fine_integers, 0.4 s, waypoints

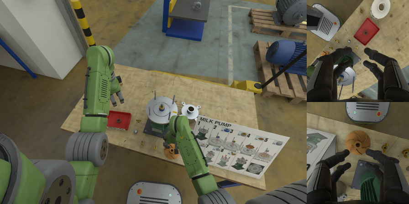R 378 -80 829, -1 -1 -100, -8 100 -1, 37, tips 19 -27 147, 18 26 147, -18 26 147, -18 -26 147. L 498 231 1065, 0 0 -100, 83 56 0, 27, tips 18 22 147, 18 -22 147, -18 -22 147, -18 22 147. Base. Head 6 56. Camera 104 7 1651, 56 5 -83, 10 -100 0
37759,-7989,82919,1190,-31304,103,3664,1890,-2657,14688,1842,2608,14668,-1842,2614,14655,-1842,-2607,14651,49821,23147,106517,14730,27747,-63,2733,1810,2164,14664,1842,-2169,14656,-1842,-2192,14690,-1842,2205,14672,0,0,0,967,9748

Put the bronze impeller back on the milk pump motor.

37550,-8009,76272,1212,-31397,53,3661,1888,-2733,14696,1842,2648,14673,-1842,2679,14659,-1842,-2595,14654,49813,23147,106517,14733,27753,-63,2719,1807,2179,14672,1842,-2174,14665,-1842,-2199,14619,-1842,2150,14672,-13,4,1,963,9748
